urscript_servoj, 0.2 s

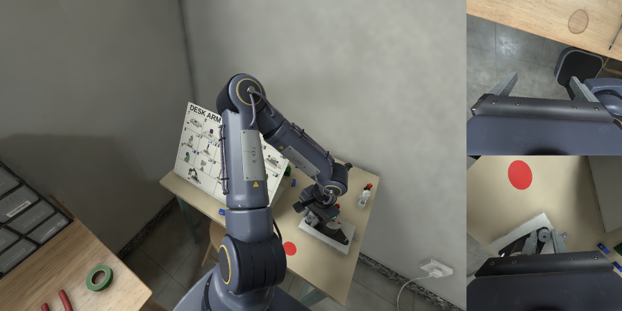R joints 40 42 -89 127 71 56 129, -17 -481 42, 0 0 -100, 90 -44 1, 29. L joints -28 -34 -51 112 -45 85 -7, 190 470 234, 0 0 -100, 17 -99 0, 110. Torso joints 422. Base. Camera 14 -66 715, 38 -56 -74, -83 -56 0
servoj([0.6910, 0.7299, -1.5471, 2.2204, 1.2442, 0.9789, 2.2469]) # right
rq_move(187) # right
servoj([-0.4966, -0.6018, -0.8826, 1.9621, -0.7851, 1.4876, -0.1202]) # left
rq_move(0) # left
set_torso([0.422])
set_base([0.000, 0.000, 0.0000])

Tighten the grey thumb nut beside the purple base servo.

servoj([0.7003, 0.6556, -1.4943, 2.2185, 1.1895, 0.9038, 1.8185]) # right
set_base([0.000, 0.000, -0.0001])
